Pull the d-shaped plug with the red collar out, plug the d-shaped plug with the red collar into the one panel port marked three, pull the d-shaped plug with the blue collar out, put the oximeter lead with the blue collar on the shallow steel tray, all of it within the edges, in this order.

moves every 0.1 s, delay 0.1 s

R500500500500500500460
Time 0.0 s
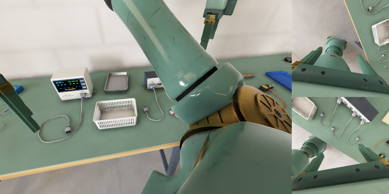C540 R551542368501600500551499586110e489504334 L448544269499600500551501586110e416494205

R500502501501501500460 L497500499
R500505502502502501460 L493500499
R499510505503504503468 L485499499
R498516508505506504500 L476499498
R497523512507509505500 L471500498
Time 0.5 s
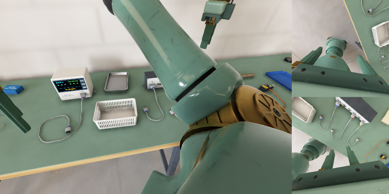C540 R550546370498600504554498584038e488506336 L443544269500600500551500586110e414494204

R496527515509511506500 L469500498
R497530516510512507500 L474499499
R497531517511512508500 L482499499
R497531517511512508500 L491500499
R497530517510513507500
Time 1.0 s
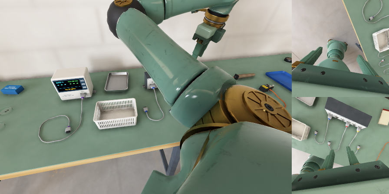C540 R548561379489597522571492570038e488520342 L430544268500600500551500586110e410498200

R497530517510513507500
R497530517511512507500
R498530516511512507500
R498530516510512508500
R498530517510512508500
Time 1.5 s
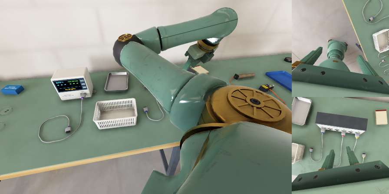C540 R546577388484589542586491551038e487541345 L430544268499600500551501586110e410498199

R498530517511512507500
R497530516511512507500e501555487
R498530516510512507500e501551483
R498527514509511507500e500542482
R499523512509510506500
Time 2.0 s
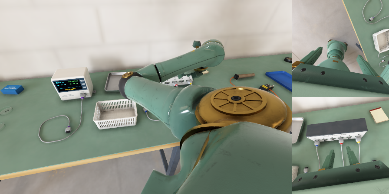C540 R545594397484578561595496530038e488568341 L430545268499600500551501586110e410498200

R499518509507508505500
R499512506504505503500
R499506504502503501500
hold
hold
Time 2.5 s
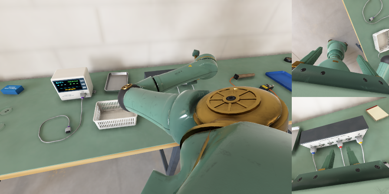C540 R545601401486571569598500520038e487576336 L430545268499600500551501586110e410498200

hold
R500500499
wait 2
R500500500
R499504502
R498510506
R498518510500499500500
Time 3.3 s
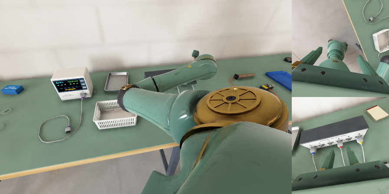C540 R544601401486571569598500520038e486576335 L430545268499600500551501586110e410498200

R497524514 L500499500
R496525516
R496523515
R497519514501500500500 L500500499
R497514512
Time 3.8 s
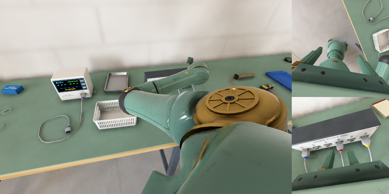C540 R542613408485571569598500521038e488579335 L430544268499600500551501586110e410498200

R498509509
R499505506
hold
R501500500
hold
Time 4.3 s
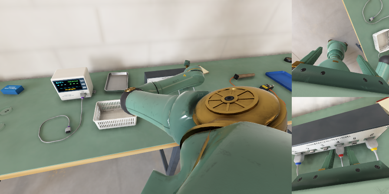C540 R541618413485570570598500521038e489579335 L430545268499600500551501586110e410498199

R501500500500500500462
hold
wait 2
R500499499
hold
hold
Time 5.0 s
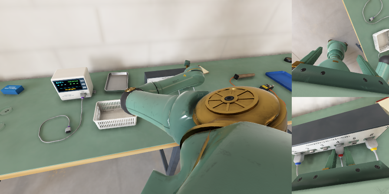C540 R541618413485570570598500521024e489579335 L430545268499600500551501586110e410498199

hold
R501499498
R501499496
R502499492
R502499488
R498499485
R492500488
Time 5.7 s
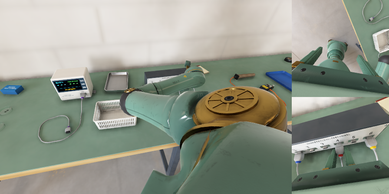C540 R542618411485570570598500521024e488580334 L430545268499600499551501586110e410498199

R484501492
R479500494
R480499497
R484499500
R490500502
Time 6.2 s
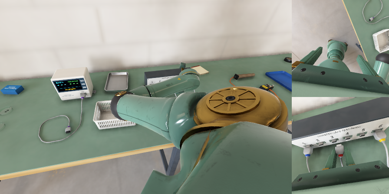C540 R534618407485570570598500521024e481579329 L430545268499600500551501586110e410498200

R495500502
hold
hold
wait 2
R500500502
R500500504
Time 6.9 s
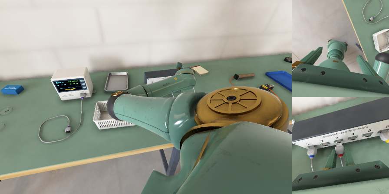C540 R531618407485570570598500521024e479578328 L430545268499600500551501586110e410498200

R500499505
R499499504
R499499505
R499500507501500500500
R499500507
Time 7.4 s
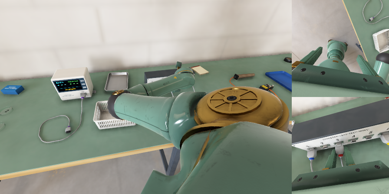C540 R530618410485570570598500521024e480577329 L430545268499600500551501586110e410498200

R499500509
R498500510
R498500511
hold
hold
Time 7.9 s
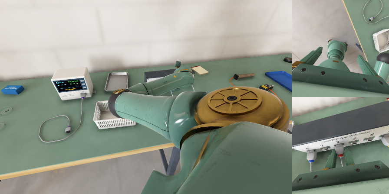C540 R530618411486571569598500521024e480577330 L430545268499600500551500586110e410498200

R499500505
R500500502501500500500
R500500500
R501500499
R501500498
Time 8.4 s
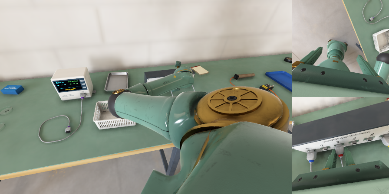C540 R530618411486570570598499521024e480577329 L430545268499600500551501586110e410498200

hold
hold
R500500499499500500513
R500500500500500500500
hold
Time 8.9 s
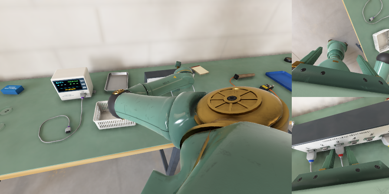C540 R530618411486570570598499521037e480577329 L430545268499600500551501586110e410498200

R500499500
R501495498
R501490495e499501499
R501484492499500500500
R499481490498500500500
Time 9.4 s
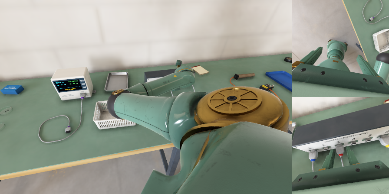C540 R530615409486570570598499521037e480577329 L430544268499600500551501586110e410498199

R495482491495500499500
R490488492491500498500
R484494494487500498500
R480498495484500497500
R478500496482500497500
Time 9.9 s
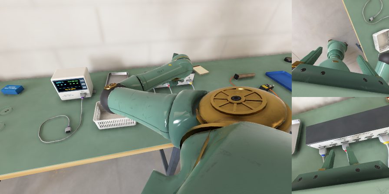C540 R525609405488580559598500521037e476570328 L430544268499600500551501586110e410498200

R478500496482500497500
R479500496483500497500
R479500495483500496500
R480501496483500497500
R482503498485500497500
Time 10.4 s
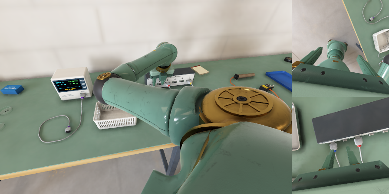C540 R514609403494595531598500520037e473562329 L430544268499600500551501586110e410498199

R487509502490499498500
R491513505494499499500
R495515507
R498515507
R499511505
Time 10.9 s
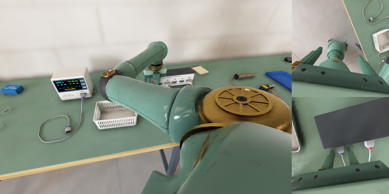C540 R508615405497599517598500521037e475561332 L430544268499600500551501586110e410498199

R500506503
hold
hold
R500500500
R500500500500500500463
hold
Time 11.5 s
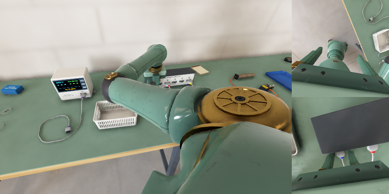C540 R508618407496598517598500521037e477564333 L430544268499600500551501586110e410498199

hold
hold
R500499499
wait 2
R500499496
R501499493
R502499488
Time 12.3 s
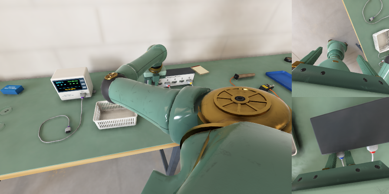C541 R508618406497598518598500521024e477564332 L430544268499600499551501586110e410498199

R503498484
R501493487
R500488491
R497476492
R494464491
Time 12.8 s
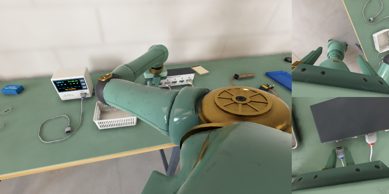C540 R509615401496598517598500521024e473562329 L430544268499600500551501586110e410498199

R490455489500498499500
R487451487500496499500
R484450485500492498500e486460486
R482449483500488497500e486458481
R480449482501485496500e487459477
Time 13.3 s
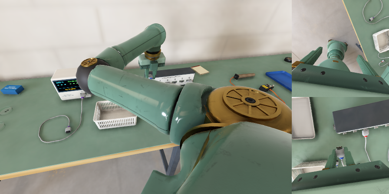C540 R503593395497598518596498527024e466546324 L430544268499600499551501586110e410498199

R479449482501483495500
R479449482501481495500
R479449481502480495500
R480449480503481496500
R482449481503481496500
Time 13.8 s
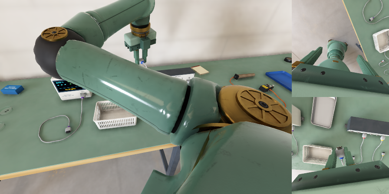C540 R492566385499598521583489555024e461527310 L430545268500600499551501586110e410498199

R484448483503481496500e504464475
R486448485503481496500e507464476
R488449488503481497500e510466480
R491451491504481497500e513467484
R492458495504481497500
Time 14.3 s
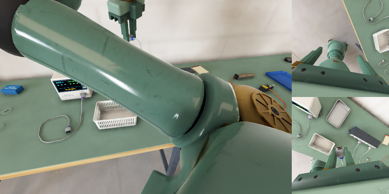C540 R484539377498597526558480579024e463509297 L430544268500600499551501586110e410498200

R490466499505481498500
R487478504505481499500
R486489507505481499500
R484496511505481499500
R481499516505481499500
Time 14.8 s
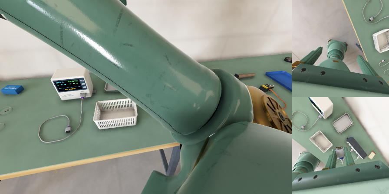C540 R478524377491594532527471592024e468499294 L430544268499600500551501586110e410498200

R478500520505482500500
R477500523506482500500
R476499526506481501500e507497517
R475499527506481501500
R477499525506481502500
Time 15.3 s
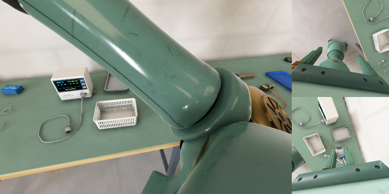C540 R466524388481592535494463593024e470498300 L430544268499600500551501586110e410498199

R480500522506482502500
R483499519505484502500
R486500516504486502500
R489506514503490502500
R492514512502494501500
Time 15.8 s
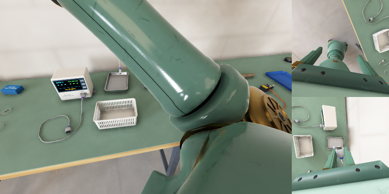C540 R456524399468588535467455583024e475498311 L430544268499600500551501586110e410498199

R494524509501497501500
R497530506
R499527502
R500518500
R501508499
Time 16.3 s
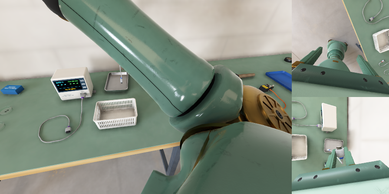C540 R453536403465587534463453580024e472503314 L430544268500600500551501586110e410498199

hold
hold
hold
hold
hold
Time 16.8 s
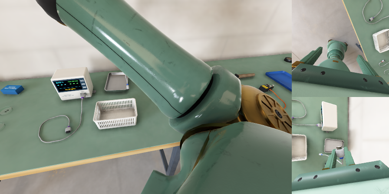C540 R453538403465587534463453580024e471504313 L430544268499600500551501586110e410498199

hold
R501498499e502496499
hold
hold
hold
